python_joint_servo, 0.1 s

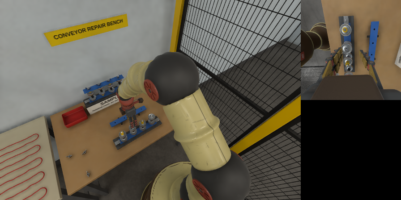R joints -18 7 36 100 1 37 -88, 503 154 162, 0 1 -100, 96 26 0, 60. Torso joints 273. Base. Camera 45 170 938, 59 -19 -78, -30 -95 0
arm.servo_j([-0.309, 0.119, 0.622, 1.743, 0.010, 0.653, -1.537])
arm.gripper.move(0.060)
torso.move(0.273)
base.move(0.000, 0.000, 0.000)

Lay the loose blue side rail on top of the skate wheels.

arm.servo_j([-0.283, 0.226, 0.577, 1.612, 0.009, 0.728, -1.563])
